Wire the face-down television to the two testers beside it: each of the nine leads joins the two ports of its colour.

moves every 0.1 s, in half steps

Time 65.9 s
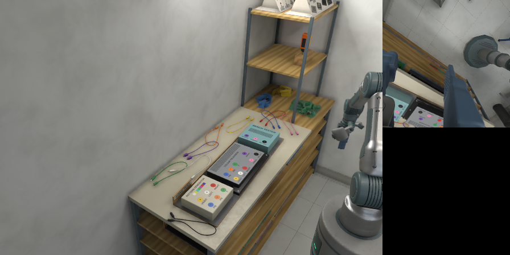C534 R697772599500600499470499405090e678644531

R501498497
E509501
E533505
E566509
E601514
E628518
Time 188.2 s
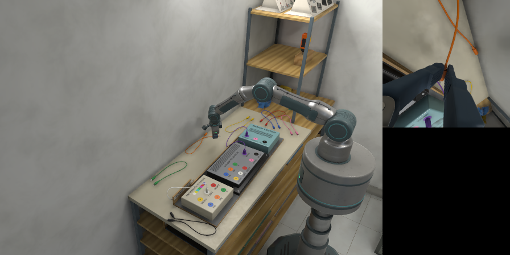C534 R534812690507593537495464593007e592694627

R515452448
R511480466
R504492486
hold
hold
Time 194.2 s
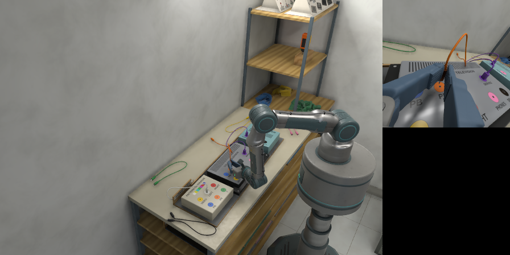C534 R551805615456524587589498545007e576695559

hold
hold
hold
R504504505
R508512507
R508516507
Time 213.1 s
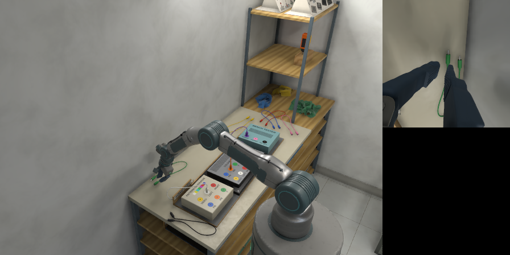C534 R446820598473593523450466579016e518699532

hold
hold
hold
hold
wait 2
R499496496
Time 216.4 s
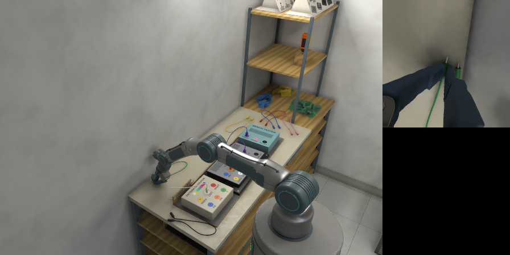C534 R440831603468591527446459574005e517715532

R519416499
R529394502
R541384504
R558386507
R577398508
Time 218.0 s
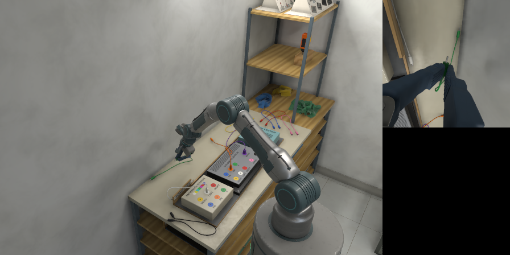C534 R474793608468591527446459574005e537669535

E513500
E540500
E576500
E608500
E627500
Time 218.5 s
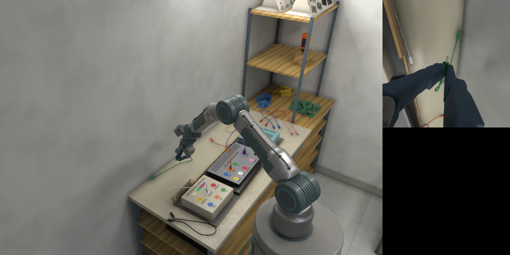C534 R474793608468591527446459574005e537669535

E629500
E613500
E582500
hold
hold
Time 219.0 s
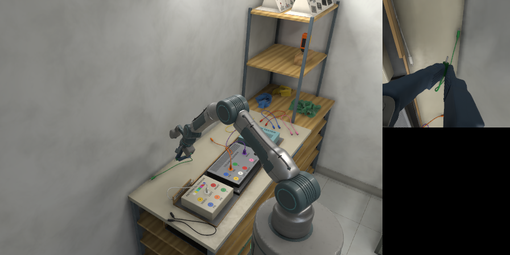C534 R474793608468591527446459574005e537669535

hold
hold
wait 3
R507474498503494500500
R511452499504488501500
R518424500506476499500
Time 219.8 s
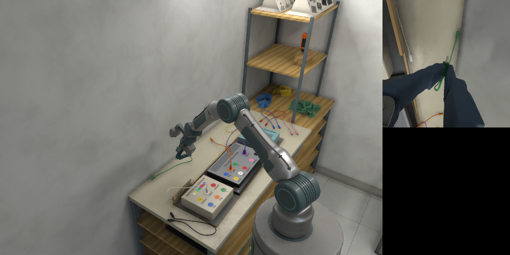C534 R475789608467590527443458571005e539666534

R523414501508464499500
R528406502513456498500
R532408503514452501500
R538410503516452501500
R544414505517452504500
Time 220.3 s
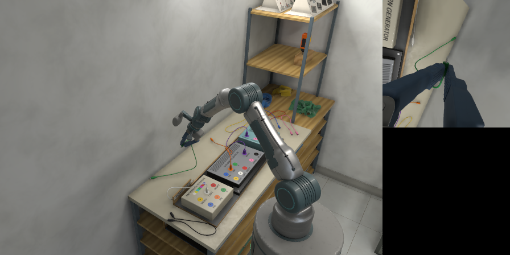C534 R482766610457588522422452541005e550652530

R550418505518452504500
R557424506520454507500
R566432508523456507500
R574442509524460506500
R581454511526462508500
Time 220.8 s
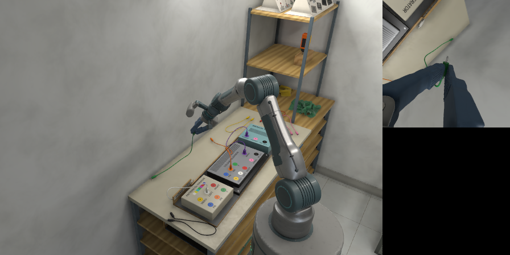C534 R497749612444581519417444499005e564642527

R584464512525464509500
R589478514526466509500
R590490514530468509500
R589504512531470510500
R587514513533472510500
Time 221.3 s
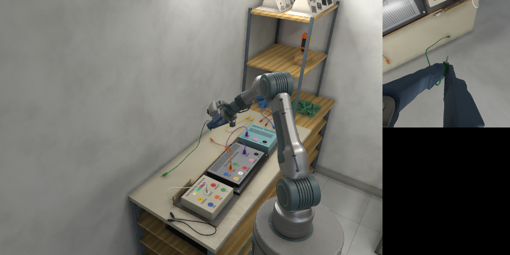C534 R518744616432570520429442461005e578640529

R583530512535474510500
R577542511535476510500
R570552510537480510500
R564560511539482510500
R556568509542484508500
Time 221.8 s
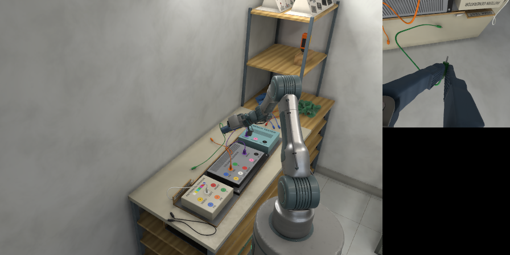C534 R537756620421556525444453432006e590649539

R551574507545484507500
R543578506548488506500
R539580507547490504500
R535586504548494501500
R534592504546496498500
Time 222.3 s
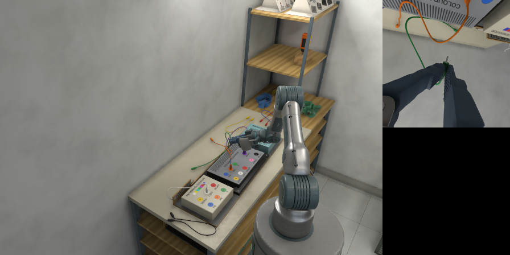C534 R548776623416540536454483413006e599668551

R531604504532500497500
R529608504517502499500
R523594501
R516568499
R509534499499502498500
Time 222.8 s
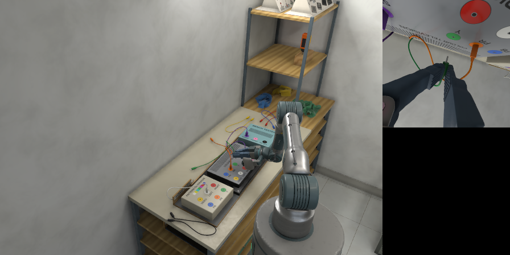C534 R555801624416534542454497411006e605691559

hold
R501498497
hold
hold
R499506498
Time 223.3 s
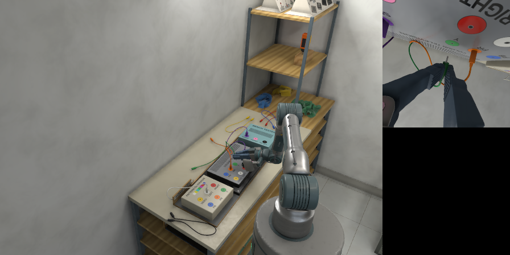C534 R555803624417535543453497412006e605692560

R496516498
R493524497
R494526499
R498524497
R500518496
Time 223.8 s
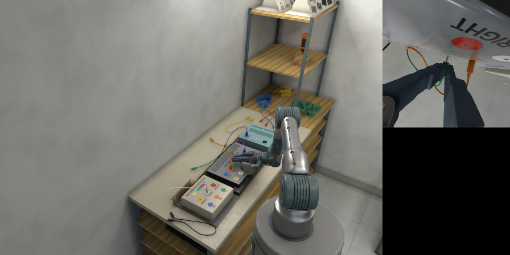C534 R553809624416535542453496412006e604698561

R501510497
R501508497
hold
hold
R504508495
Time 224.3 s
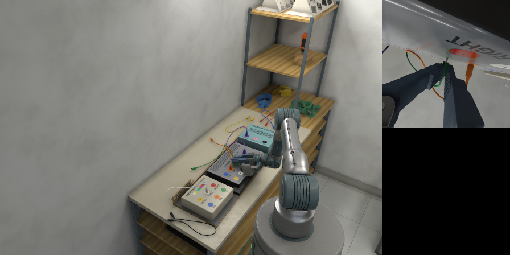C534 R554811624417535543453497412005e604700561

R509512492
R512512493
R513510490497500499510
R513510490
hold
